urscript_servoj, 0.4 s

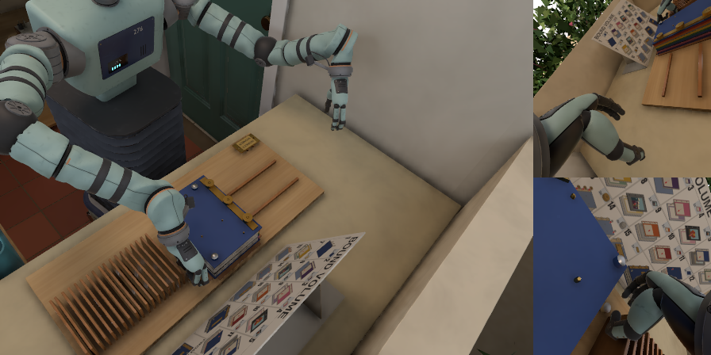R joints 109 64 -119 88 75 -50 86, 643 -326 48, -2 -17 -98, 99 -14 0, 15, tips 15 20 91, 14 59 92, 6 37 63. L joints 70 32 0 70 89 -116 13, 667 228 168, 0 0 -100, -73 68 0, 60, tips 13 -3 104, 18 -76 105, 4 -76 105. Torso joints 181. Base. Camera 913 -549 858, -30 55 -78, 81 58 10
servoj([1.8974, 1.1243, -2.0838, 1.5434, 1.3175, -0.8718, 1.4940]) # right
rq_move(206) # right
set_thumb([0.015, 0.020, 0.091]) # right
set_index([0.014, 0.059, 0.092]) # right
set_middle([0.006, 0.037, 0.063]) # right
servoj([1.2175, 0.5540, 0.0066, 1.2154, 1.5519, -2.0319, 0.2274]) # left
rq_move(65) # left
set_thumb([0.013, -0.003, 0.104]) # left
set_index([0.018, -0.076, 0.105]) # left
set_middle([0.004, -0.076, 0.105]) # left
set_torso([0.181])
set_base([0.000, 0.000, 0.0000])

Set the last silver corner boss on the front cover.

servoj([1.8301, 1.0907, -2.0746, 1.5140, 1.2436, -0.8434, 1.5439]) # right
set_middle([0.006, 0.037, 0.062]) # right
rq_move(66) # left
set_thumb([0.013, -0.004, 0.104]) # left
set_base([0.000, 0.000, 0.0001])
